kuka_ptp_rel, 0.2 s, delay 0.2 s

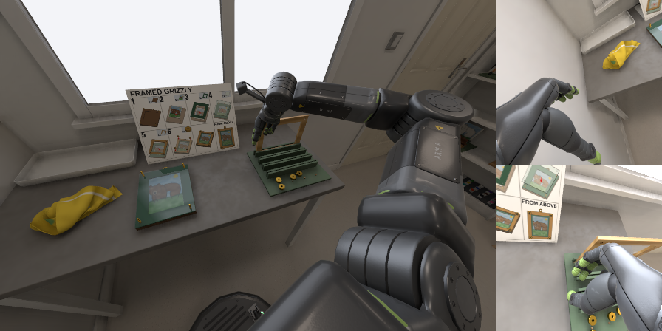R joints 132 73 -122 111 -106 75 -89, 484 -380 178, 4 28 -96, 68 -71 -18, 26, tips 15 26 125, 24 67 126, 6 67 126, -10 40 66, -21 39 59. L joints 59 120 -19 124 114 -74 21, 297 406 349, 0 0 -100, -100 0 0, 96, tips 15 12 123, 21 -106 124, 4 -106 125, -13 -107 122, -28 -104 102. Torso joints 229. Base. Head -36 41. Camera 109 -50 539, 55 -45 -71, -59 -81 6

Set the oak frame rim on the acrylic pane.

R: PTP_REL {A1 1.06, A2 4.69, A3 1.42, A4 -1.23, A5 -2.20, A6 -2.54, A7 -12.27}
